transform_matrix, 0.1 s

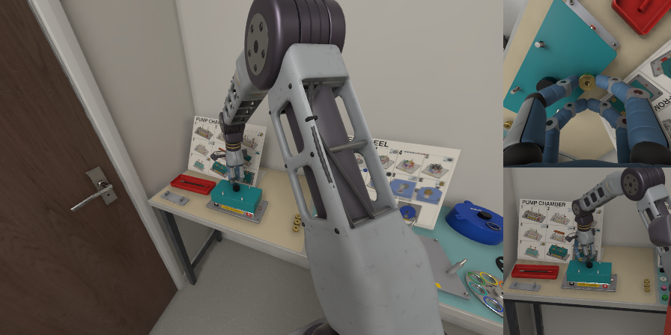R 878 44 101, 1 0 -100, 100 1 1, 19, tips 19 -17 147, 18 18 147, -18 6 142, -18 -6 142. Base. Head -18 33. Camera 297 162 541, 80 -26 -54, -31 -95 0
matrix: -0.006 1.000 0.006 0.878 1.000 0.006 -0.002 0.044 -0.002 0.006 -1.000 0.101; gripper: 0.019; thumb: 0.019 -0.017 0.147; index: 0.018 0.018 0.147; middle: -0.018 0.006 0.142; ring: -0.018 -0.006 0.142
base: 0.000 0.000 0.000
head: -0.319 0.574

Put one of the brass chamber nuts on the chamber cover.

matrix: 0.065 0.998 0.005 0.877 0.998 -0.065 -0.004 0.043 -0.004 0.005 -1.000 0.101; gripper: 0.020; thumb: 0.018 -0.018 0.147; index: 0.018 0.019 0.146; middle: -0.018 0.007 0.142; ring: -0.018 -0.007 0.142
head: -0.316 0.574
